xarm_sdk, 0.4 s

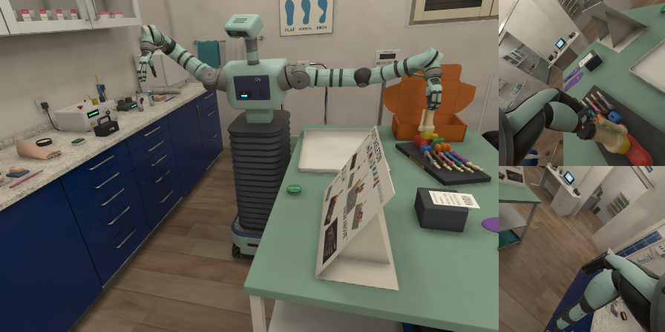R 394 -401 396, 0 0 -100, 100 0 0, 81, tips 13 -10 103, 18 89 104, 3 90 105. L 258 804 216, 1 1 -100, -98 -21 -1, 0, tips 25 -49 96, 18 -47 104, 4 -51 106. Base. Camera 1639 436 600, -86 -27 -44, -27 96 -8
right.set_servo_cartesian([394.0, -400.6, 395.7, -179.9, -0.2, 90.0])
right.set_gripper_position(850)
right.move_thumb(12.6, -10.4, 103.3)
right.move_index(17.8, 89.0, 104.3)
right.move_middle(3.4, 89.6, 105.3)
left.set_servo_cartesian([257.8, 804.3, 215.6, -179.3, 0.2, -77.7])
left.set_gripper_position(0)
left.move_thumb(25.2, -49.4, 96.0)
left.move_index(18.2, -47.3, 103.9)
left.move_middle(4.2, -50.6, 106.0)
base.move(0.0, 0.0, 0.0)

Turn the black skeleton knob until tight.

right.set_servo_cartesian([391.6, -400.9, 396.3, -180.0, -0.2, 90.0])
right.move_thumb(12.6, -10.3, 103.3)
left.set_servo_cartesian([257.0, 801.5, 219.3, -179.6, 0.2, -77.4])
left.set_gripper_position(149)
left.move_thumb(13.1, -24.8, 104.4)
left.move_index(17.8, -52.0, 105.0)
left.move_middle(3.9, -51.9, 105.1)
base.move(-0.1, 0.0, 0.0)
